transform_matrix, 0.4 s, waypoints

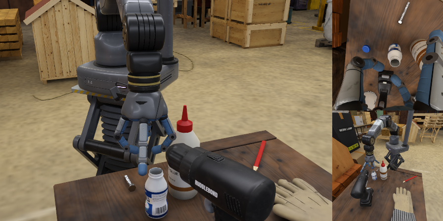R 447 333 145, 12 5 -99, -41 91 0, 23, tips 0 -18 111, 93 0 111, 0 18 111, -90 0 114. Camera 935 594 466, -84 -37 -39, -41 91 0
matrix: -0.904 -0.411 0.118 0.447 -0.408 0.912 0.051 0.333 -0.128 -0.002 -0.992 0.145; gripper: 0.023; thumb: 0.000 -0.018 0.111; index: 0.093 0.000 0.111; middle: 0.000 0.018 0.111; ring: -0.090 0.000 0.114

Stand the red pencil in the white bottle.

matrix: -0.904 -0.410 0.118 0.447 -0.407 0.912 0.050 0.333 -0.128 -0.003 -0.992 0.145; gripper: 0.043; thumb: 0.000 -0.032 0.120; index: 0.089 0.000 0.114; middle: 0.000 0.033 0.120; ring: -0.089 0.000 0.114
